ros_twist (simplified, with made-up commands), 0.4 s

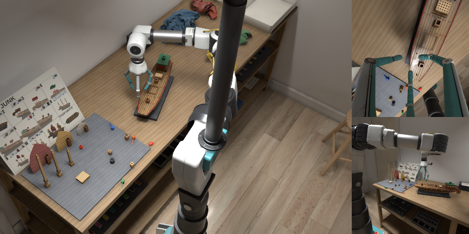R 497 -415 135, 1 -4 -100, -100 2 -1, 54, tips 0 -33 199, 29 17 200, -29 17 199. Base. Camera -232 734 1524, 27 -59 -76, -89 -46 5

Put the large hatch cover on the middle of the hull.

twist: {linear: {x: 0.003, y: 0.287, z: -0.015}, angular: {x: 0.01, y: -0.02, z: -0.38}}
gripper: {position: 0.054}
thumb: {thumb_x: 0.000, thumb_y: 0.000, thumb_z: 0.000}
index: {index_x: 0.000, index_y: 0.000, index_z: 0.000}
middle: {middle_x: 0.000, middle_y: 0.000, middle_z: 0.000}
cmd_vel: {linear: {x: 0.000, y: 0.000}, angular: {z: 0.000}}
